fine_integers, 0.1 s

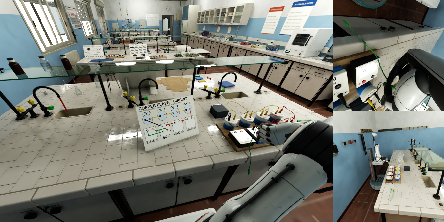R 444 -503 1082, 90 -6 -43, -16 87 -47, 0, tips 25 53 155, 26 78 157, 9 64 89, -14 61 79, -31 59 72. Base. Camera 26 138 1599, 80 -15 -58, -18 -98 0
44410,-50346,108229,-4846,19780,-3914,0,2461,5254,15464,2597,7837,15690,918,6421,8882,-1408,6138,7950,-3145,5948,7180,0,0,0

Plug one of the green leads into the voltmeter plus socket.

46761,-50345,107769,-717,19623,-2399,0,2534,6132,15050,2729,7031,15279,916,6418,8952,-1501,6146,7943,-3094,5949,7167,-13,21,1
